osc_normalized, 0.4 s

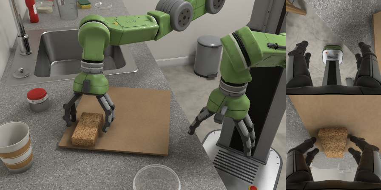R 762 -346 955, 34 8 -94, -40 91 -7, 87, tips 18 -52 147, 18 51 147, -18 51 147, -18 -51 147. L 636 -3 972, 0 0 -100, 0 -100 0, 126, tips 18 74 147, 18 -74 147, -18 -74 147, -18 74 147. Camera 1176 96 1475, -69 -43 -59, -53 85 0

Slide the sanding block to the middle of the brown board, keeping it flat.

[0.000, 0.000, 0.000, 0.000, 0.000, 0.000, 0.05, 0.000, 0.072, 0.000, 0.000, -0.086, 0.000, 0.000, -0.086, 0.000, 0.000, 0.086, 0.000, 0.000, 0.000, 0.000, 0.000, 0.000, 0.000, -1.00, 0.000, 0.000, 0.000, 0.000, 0.000, 0.000, 0.000, 0.000, 0.000, 0.000, 0.000, 0.000]
